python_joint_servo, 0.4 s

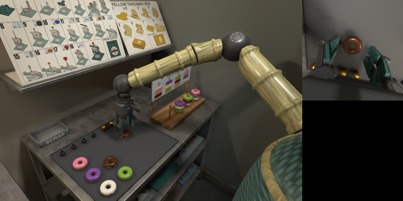R joints 120 6 56 87 -55 -65 42, 752 142 61, -1 0 -100, -37 93 0, 74. Torso joints 456. Base. Camera 30 417 647, 75 -44 -49, -48 -87 4
arm.servo_j([2.092, 0.102, 0.972, 1.518, -0.956, -1.138, 0.730])
arm.gripper.move(0.074)
torso.move(0.456)
base.move(0.000, 0.000, 0.000)

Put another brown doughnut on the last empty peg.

arm.servo_j([2.078, 0.094, 0.954, 1.522, -0.965, -1.110, 0.734])
